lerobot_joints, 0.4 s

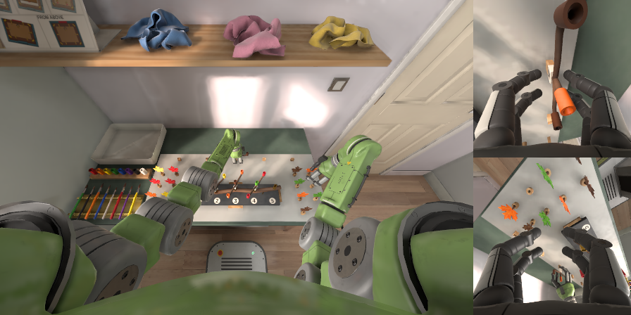R joints 33 -21 64 72 132 149 -52, 429 -356 1024, 13 17 -98, -81 59 0, 34, tips 19 -25 146, 18 25 147, -18 25 146, -18 -25 146. L joints -19 34 13 31 163 75 -4, 637 -14 859, 20 -14 -97, 98 0 21, 34, tips 19 25 147, 18 -25 147, -18 -25 146, -18 25 147. Torso joints 845. Base. Head 0 57. Camera 105 -2 1678, 54 0 -84, 0 -100 0
{"right_j1.pos": 32.5, "right_j2.pos": -21.0, "right_j3.pos": 63.7, "right_j4.pos": 72.2, "right_j5.pos": 132.0, "right_j6.pos": 149.4, "right_j7.pos": -52.2, "right_grip.pos": 27, "right_thumb_x.pos": 18.7, "right_thumb_y.pos": -24.6, "right_thumb_z.pos": 146.4, "right_index_x.pos": 18.4, "right_index_y.pos": 25.0, "right_index_z.pos": 146.8, "right_middle_x.pos": -18.4, "right_middle_y.pos": 24.8, "right_middle_z.pos": 146.3, "right_ring_x.pos": -18.4, "right_ring_y.pos": -24.6, "right_ring_z.pos": 146.3, "left_j1.pos": -19.2, "left_j2.pos": 34.0, "left_j3.pos": 13.0, "left_j4.pos": 30.9, "left_j5.pos": 163.2, "left_j6.pos": 75.4, "left_j7.pos": -4.3, "left_grip.pos": 27, "left_thumb_x.pos": 18.8, "left_thumb_y.pos": 25.2, "left_thumb_z.pos": 146.6, "left_index_x.pos": 18.4, "left_index_y.pos": -24.8, "left_index_z.pos": 147.0, "left_middle_x.pos": -18.4, "left_middle_y.pos": -24.8, "left_middle_z.pos": 146.5, "left_ring_x.pos": -18.4, "left_ring_y.pos": 24.9, "left_ring_z.pos": 146.7, "t1.pos": 845.0, "forward.pos": 0.0, "left.pos": 0.0, "turn_left.pos": 0.0, "pan.pos": 0.0, "tilt.pos": 57.0}

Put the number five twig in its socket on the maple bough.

{"right_j1.pos": 32.5, "right_j2.pos": -20.9, "right_j3.pos": 63.7, "right_j4.pos": 72.1, "right_j5.pos": 132.0, "right_j6.pos": 149.4, "right_j7.pos": -52.2, "right_grip.pos": 27, "right_thumb_x.pos": 18.7, "right_thumb_y.pos": -24.8, "right_thumb_z.pos": 146.4, "right_index_x.pos": 18.4, "right_index_y.pos": 25.2, "right_index_z.pos": 146.6, "right_middle_x.pos": -18.4, "right_middle_y.pos": 25.1, "right_middle_z.pos": 146.3, "right_ring_x.pos": -18.4, "right_ring_y.pos": -24.9, "right_ring_z.pos": 146.4, "left_j1.pos": -19.1, "left_j2.pos": 34.1, "left_j3.pos": 12.9, "left_j4.pos": 30.9, "left_j5.pos": 163.3, "left_j6.pos": 75.2, "left_j7.pos": -4.3, "left_grip.pos": 20, "left_thumb_x.pos": 18.8, "left_thumb_y.pos": 20.2, "left_thumb_z.pos": 146.6, "left_index_x.pos": 18.4, "left_index_y.pos": -18.8, "left_index_z.pos": 147.0, "left_middle_x.pos": -18.4, "left_middle_y.pos": -19.8, "left_middle_z.pos": 146.5, "left_ring_x.pos": -18.4, "left_ring_y.pos": 19.9, "left_ring_z.pos": 146.7, "t1.pos": 845.0, "forward.pos": -0.1, "left.pos": 0.1, "turn_left.pos": 0.0, "pan.pos": -0.1, "tilt.pos": 57.0}
